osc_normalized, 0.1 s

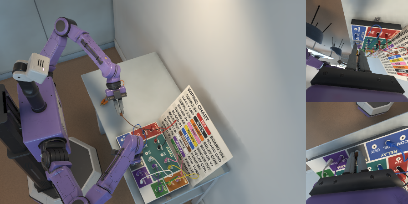R 411 -316 73, 0 0 -100, 3 100 0, 10. L 411 -91 193, 0 -71 -71, 100 0 0, 10. Base. Camera 256 -811 1454, 22 49 -84, 95 -32 6

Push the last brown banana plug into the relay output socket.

[0.000, 0.000, -0.016, 0.000, 0.000, 0.000, 1.00, 0.000, 0.000, 0.000, 0.000, 0.000, 0.000, 0.99, 0.000, 0.000, 0.000]
